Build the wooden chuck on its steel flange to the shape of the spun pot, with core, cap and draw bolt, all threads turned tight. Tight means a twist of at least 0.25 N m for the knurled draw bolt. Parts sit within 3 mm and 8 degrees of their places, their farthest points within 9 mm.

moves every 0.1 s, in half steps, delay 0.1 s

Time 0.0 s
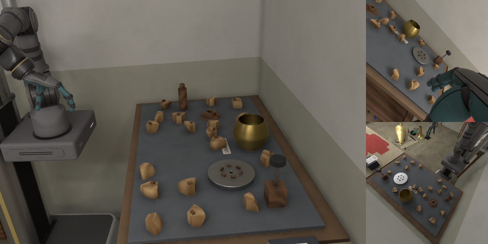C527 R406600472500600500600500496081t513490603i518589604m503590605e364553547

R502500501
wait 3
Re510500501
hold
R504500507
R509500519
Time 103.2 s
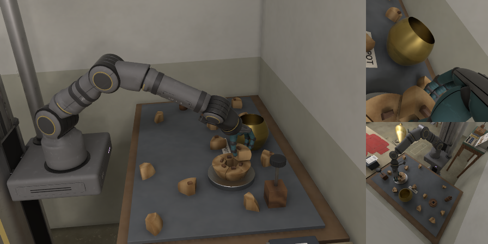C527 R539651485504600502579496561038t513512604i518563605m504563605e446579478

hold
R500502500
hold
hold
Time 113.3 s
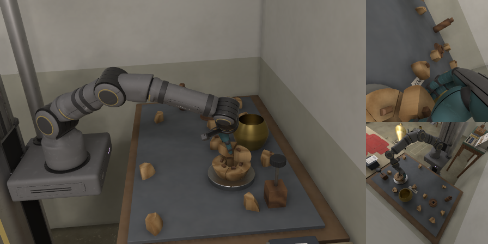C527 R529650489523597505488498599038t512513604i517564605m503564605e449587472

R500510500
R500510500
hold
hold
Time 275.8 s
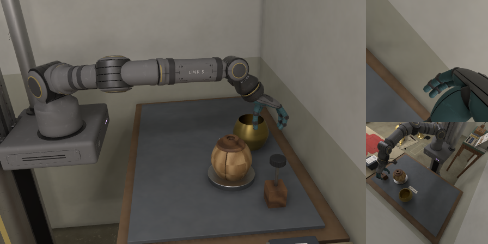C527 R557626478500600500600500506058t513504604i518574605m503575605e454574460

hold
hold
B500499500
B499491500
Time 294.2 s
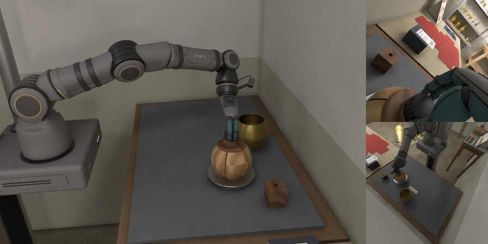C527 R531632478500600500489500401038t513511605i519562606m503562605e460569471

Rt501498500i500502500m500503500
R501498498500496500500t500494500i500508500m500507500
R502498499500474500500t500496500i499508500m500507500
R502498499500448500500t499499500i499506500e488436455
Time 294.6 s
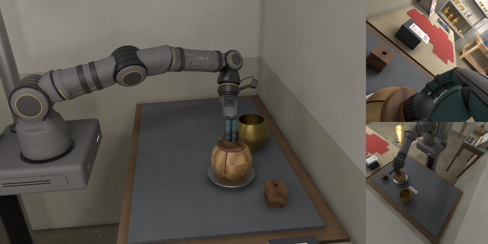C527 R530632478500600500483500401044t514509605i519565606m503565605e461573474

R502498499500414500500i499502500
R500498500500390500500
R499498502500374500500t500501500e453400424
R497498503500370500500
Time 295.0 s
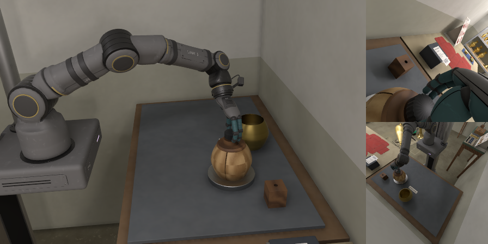C527 R531632478500600499524499403050t513508605i518571606m503570605e458561465

R498500501499370502500
R498500501501370502500e452448422
R498500501501370502500
R498500501502370501500
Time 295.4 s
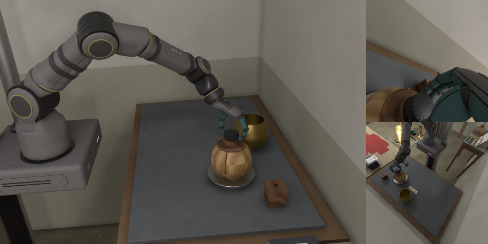C527 R531631479500600499585500447050t513508605i518571606m503570605e449548453

R498500501502376501500e479522398
R498500501502380501500e493564377
R500500500502384501500
R503496497502384499500
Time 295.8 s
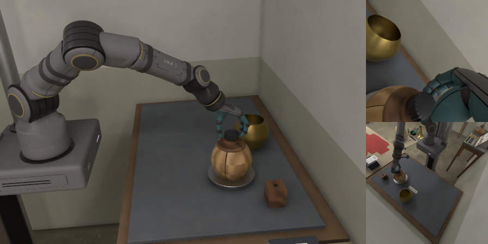C527 R530632480499600498596501527050t513508605i518571606m503570605e445549437

R503496497504380499500
R501496496504376501500e531650465
R499500498502370501500
R497502497502368501500m500499500
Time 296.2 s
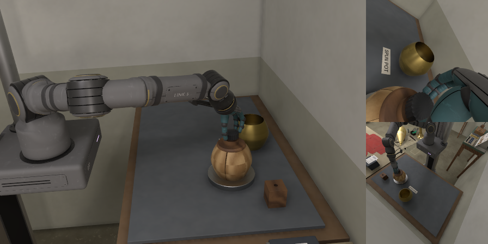C527 R530631479500600499557501582050t513508605i518571606m503570605e447572422

R496502499502380501500t500504500i500495500m500495500
R498502501500398500500
R498500501500430500500t500504500m500495500
R498500501498462499500t500504500i500495500m500495500
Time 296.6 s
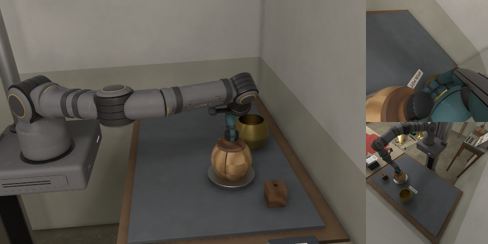C527 R530631479500600501493499600043t513511605i518566606m503566605e457584434

R498498499498486499500t500504500i500495500m500495500
Rt499499500i500494500m500495500
Rt500501500i500499500m500499500
Rt500507499i500496499m500498499
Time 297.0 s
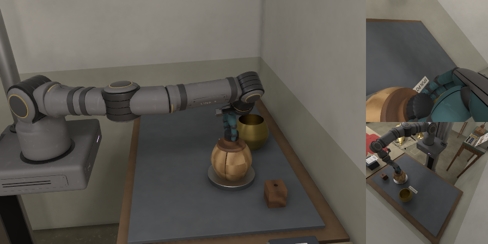C527 R530631479500600500482500598038t513512605i518562606m503562606e460585442

R501500496500516500500t501514498i500493499m500497499
R501500498500538500500t501517497i500490498m501495498
R502498499500570500500t501515497e455490404
R502498501500600500500t501516497i499489497m500492498
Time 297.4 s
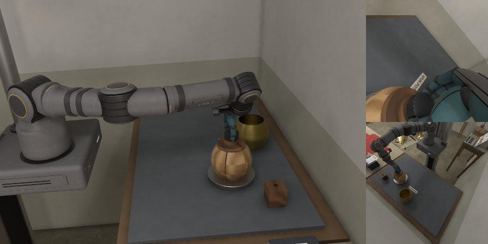C527 R530631479500600500494500600036t513514605i518562606m503563605e459584438

R502498501501620498500
R502498501501630498500
R502498499502628499500e450384478
R502500501502624499500
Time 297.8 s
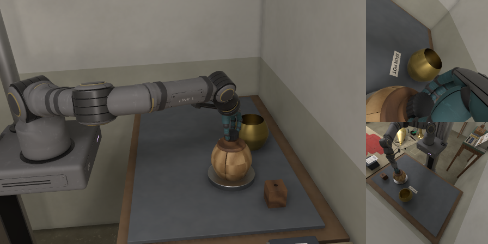C527 R530632479500600498558501581035t514514605i518562605m503562605e449577423

R500504500501622498500e478338598
R500502500500622500500e485340654
R501500496502624499500
R504496495502628499500
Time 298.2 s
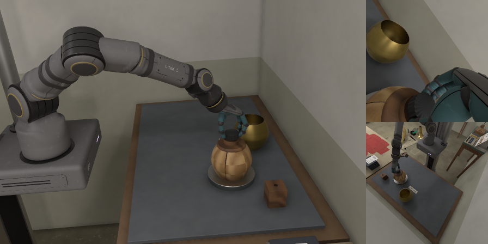C527 R530632479499600499597501524035t512514604i518562605m503562605e445551434

R504496495501632498500
R502498494499634498500
R502498494499634498500
R502498494499632498500e548558566
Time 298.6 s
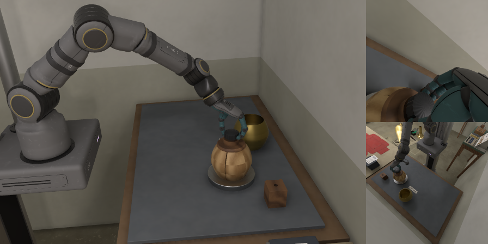C527 R531632479500600500587501450035t514514605i518561605m503561605e446544456

R499498496498630499500
R499498496500630500500i499491499m501495499
R497498497500624500500t501511498i500495499m501497499
R497498497500606500500t500502500i500499500m500499500
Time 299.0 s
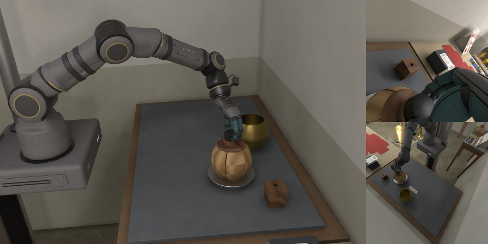C527 R531632478500600500528500404036t513513605i518561605m503561605e455555467

R497500497500580500500t501499500i500501500m499500500
R499500498499546502500t501499500i500501500m499501500
Rt501498500i500502500m500502500
Rt501498500i500503500m500503500
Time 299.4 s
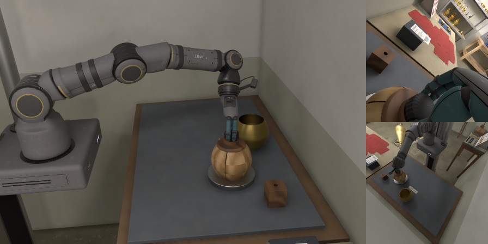C527 R531632478500600500483500401039t513511605i518563605m502562606e460572476

R500498500500490500500t500495500i500507500m500508500
R500498500500468500500t500497500m500507500
R501498498501440498500t500499500e481412457
R501498498500408500500t500501500m501501500
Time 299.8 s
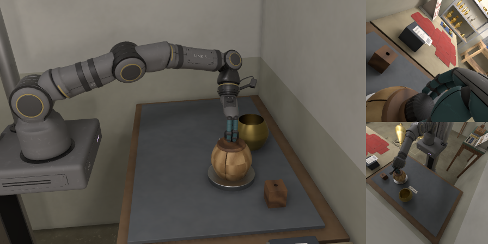C527 R531632478500600500488500401049t513507605i518568605m503569606e460571476

R500498500500386500500
R499498502500374500500
R498500501500370500500
R496500501502370501500e449430431
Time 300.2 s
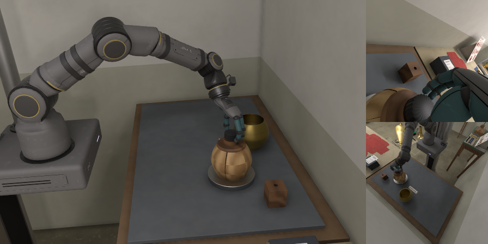C527 R531631478500600499554499416049t513508605i518570605m503570606e453553466

R495500503501370502500
R495500503501370502500
R497502503501370502500
R498504501502374501500e491530377
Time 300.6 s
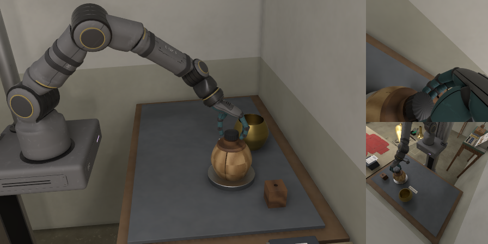C527 R531632479499600499597501477049t513508605i518570605m503570606e445543455

R500502500502378501500
R502498499502382499500
R505492497504382499500
R504494495504380499500
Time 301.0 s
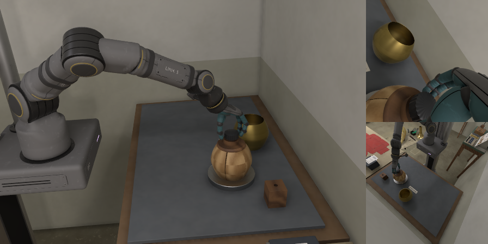C527 R530632480499600498588502547049t513508605i518570605m503570606e445552434

R502496494504374501500
R499500496504370501500e552628521
R498502499502370501500t500502500i500498500m500497500
R496502499502386501500t500505500i500495500m500494500
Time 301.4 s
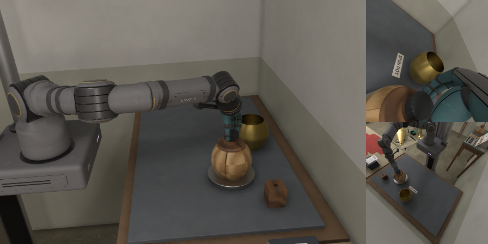C527 R531631479500600499535501594049t513508605i518570605m503570606e450576424

R496502499500406500500
R498500501500440500500t500505500i500495500m500494500
R498500501t500504500i500495500m500499500
Rt499500500i500501500
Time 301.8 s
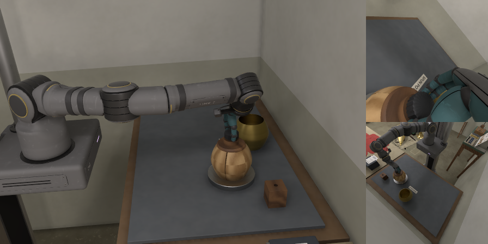C527 R530632479500600501484499599039t513513605i518565605m503564606e460584440

Rt500505499i500498499m500498499
Rt500511498i499494499m500495498
R501498498498502499500t501515497i499490498m500494498
R500498500500520500500
R502498501500546500500t500512498i500492499m500494499
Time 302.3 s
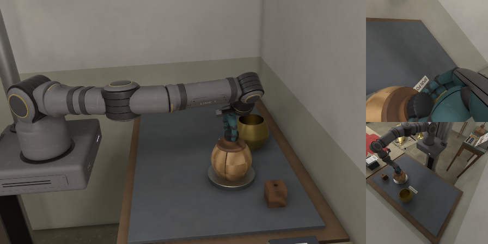C527 R530632479500600500482500598037t513514604i518563605m503563605e460584442

R502498501500580500500t500510499i500493499m500495499e450480398
R502498501500606500500t500512498m500494499
R502498501501624498500t500513498i499492499
R502498501501630498500t500515497i499491498
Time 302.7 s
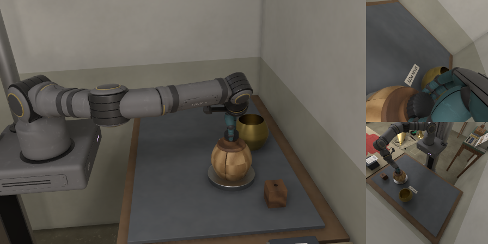C527 R530632479500600499511501599036t513514604i518563605m503563605e454581428

R502500501501630498500
R501502502501626498500
R499504502502624499500
R501500498502622499500
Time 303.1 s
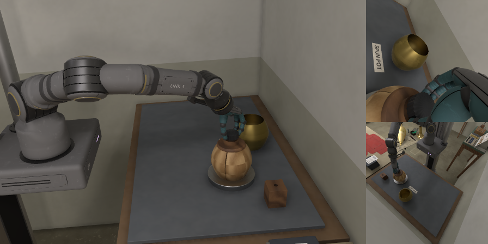C527 R530632479500600498576502565036t513514604i518562605m503563605e446560427

R503498497502624499500
R505496497501628498500
R505498495499630498500
R505498495499632498500
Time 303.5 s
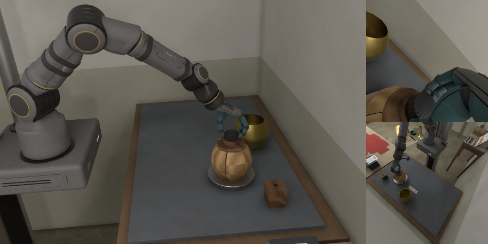C527 R530632479499600500600501500036t512515604i518563605m503564605e444542452

R504498495499632498500t502512498i499493499
R501498496499632498500t502511499i499494500m501495499
R501498496498632499500t502514498
R501498498500632500500t502516498i500494499
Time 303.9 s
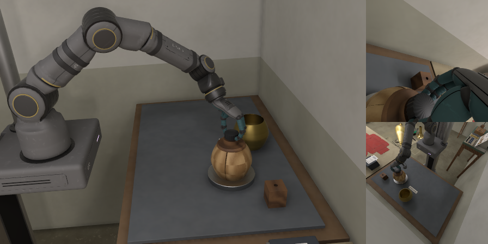C527 R531632479500600500565500424036t513513604i518562605m503562605e450548465

R499500498500620500500t501508499i500497499m500498499
R499500498500600500500t501500500i500500499m499500500
R499500498500568500500t501499500i500501500m500501500
R498500499502538501500t501498500i500502500m500501500
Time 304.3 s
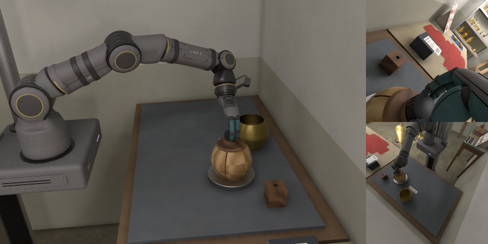C527 R531632478500600499499499400037t512513604i518562605m503563606e458566475

Rt501497500i500503500m500502500
Rt501496500i500504500m500503500
R500502500499484502500i500505500m500506499
R500500500499462502500t500498500i500504500e488442478
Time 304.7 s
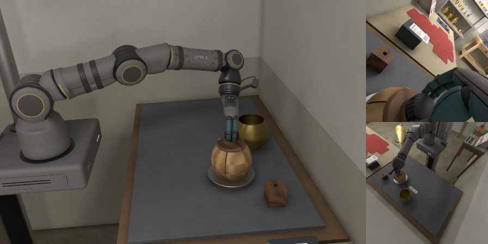C527 R531632479500600500483500402043t513510604i518565605m503565606e460574478

R501500498500430500500i500503500
R500498500500400500500m500501500
R498498499500380500500e451380440
R496498501500372500500t500501500
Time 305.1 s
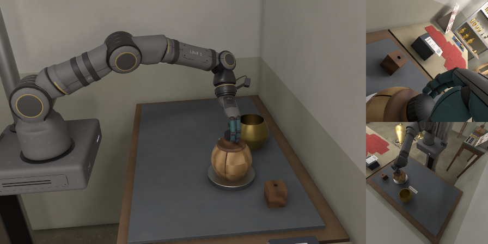C527 R532632479500600499516499401049t513508604i518569605m503570605e457561473

R496500501502370501500
R496500501501370502500
R495500503501370502500
R496502501501370502500e469474418
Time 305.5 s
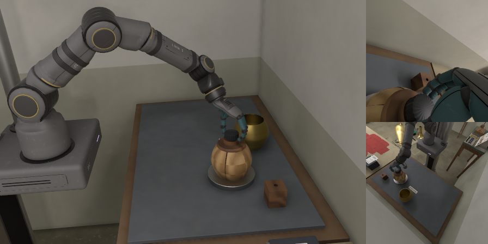C527 R531632479500600499579499439049t513508604i518569605m503570605e448545463

R498502501501372502500
R498504499502376501500
R500502500502378501500
R502498499504380499500
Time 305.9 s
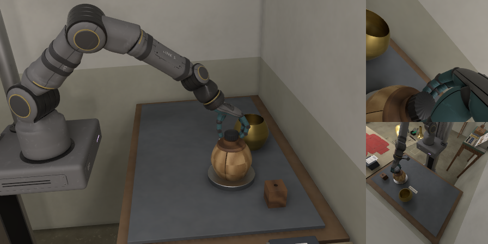C527 R530632479499600498600502501049t513509604i518569605m503570605e444543448

R505492495504378499500
R504492493506374502500
R502496494504370501500e544650477
R499500498503368503500
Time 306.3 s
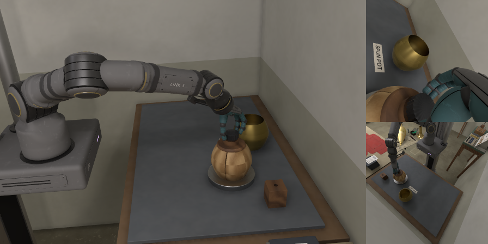C527 R531632479500600498568502573049t513509604i518569605m503570605e447565425

R498502499504376501500t500505500i500495500m500496500
R496502499502394501500m500495500
R496502499502420501500t500505500i500495500m500495500
R498500501500452500500t500504500i500495500m500495500
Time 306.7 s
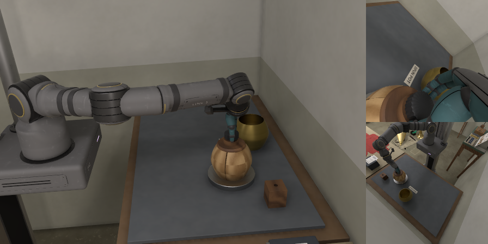C527 R531632479500600500503500600043t513512605i518566605m503567605e457582434

Rt500504500i500500501m500495500
Rt500499500i500501500m500495500
Rt499501500i500499500m501500500
Rt500507499i500494499m500499499
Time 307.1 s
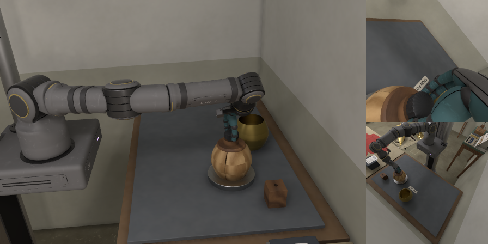C527 R530632479500600500482500598038t513513605i518565606m503563605e461584443

R501500498498510499500t500510499i500493499m500498499
R501498498500530500500t500508499i500495499
R501498498500560500500t500509499e463486410
R501498498500592500500t501510498i499494499m500497499
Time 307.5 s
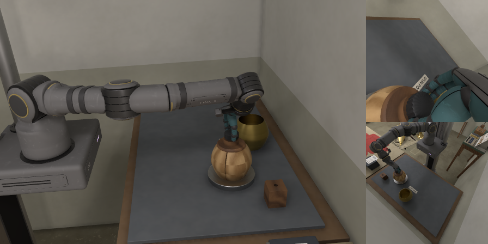C527 R530632479500600500484500599037t513514605i518563605m503563605e460583440

R500498500501614498500t501511498i499493499
R500498500501626498500t501512498i499492499m500496499
R500500500501630498500t500514497i499491498
R500500500500628500500m500496499
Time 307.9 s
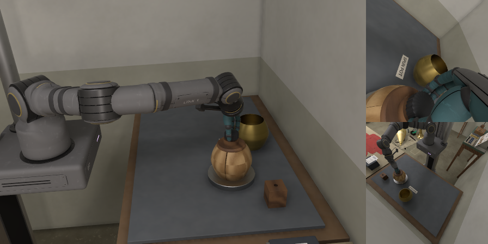C527 R530632479500600498545501589036t513514604i518563605m503563605e450575424

R500502500502626499500e474342599
R500502500502624499500t502514498
R501500498502622499500e486394660
R501498498501624498500
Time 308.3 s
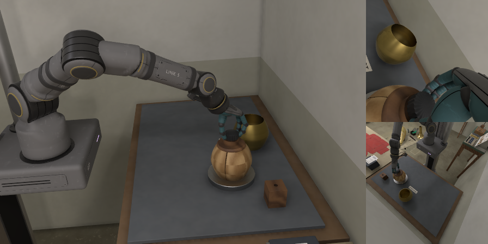C527 R530632479499600498590502544036t512515604i518563605m503563605e445550436

R503496497501628498500
R503498497499632498500e521510593
R503498497499634498500
R501498498499632498500
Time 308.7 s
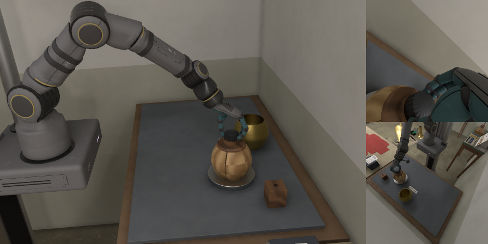C527 R531632479499600500593501464036t514515604i518563605m503563605e445542458

R501498498498632499500
R501498498498632499500
R499500498498628499500t501511498i500494499
R499500498498612499500t501504500i500498500m500499500
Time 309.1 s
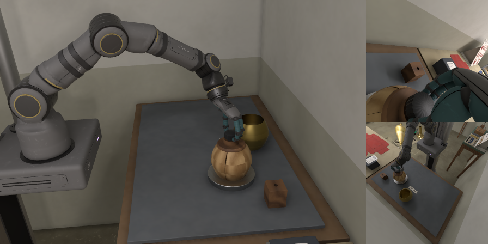C527 R531632479500600500551500414036t513514605i518562605m503562605e453553469

R498500499500588500500t501500500i500501500m500501500
R498500499500556500500t501499500i500502500m500502500
R498500499t501499500i500503500m500502500
Rt501498500i500503500m500503500
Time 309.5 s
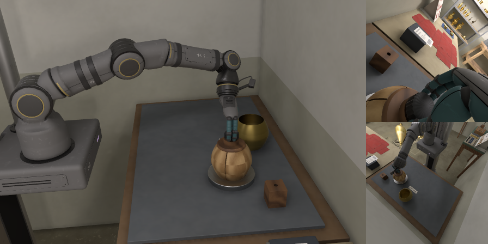C527 R531632478500600499490499400038t512512605i518563605m503563605e459571477

R499500498500496500500t501495500i500505500m500505500
R501500498500476500500t500496500m500505500
R501500498502450501500t500498500e485428471
R500498500501418502500
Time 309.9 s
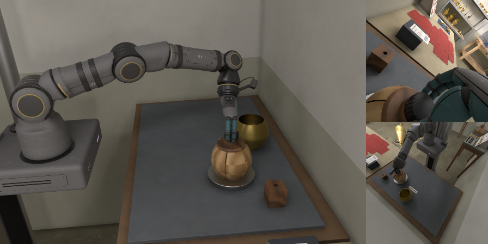C527 R531632478500600499484499401046t513509605i518568605m503567605e459571477

R500498500501392502500
R500498500500376500500
R498498501500370500500e447406439
R498500501500368500500
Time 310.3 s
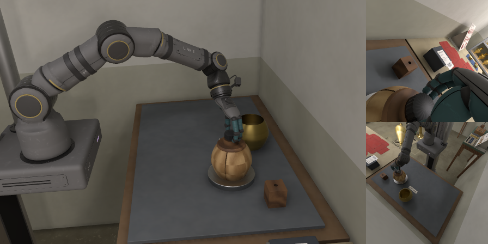C527 R531632478500600499532500405049t513508605i518569605m503569605e453554470

R498500501501368502500
R498500501501368502500
R496502501501370502500
R498502501502374501500e492516381
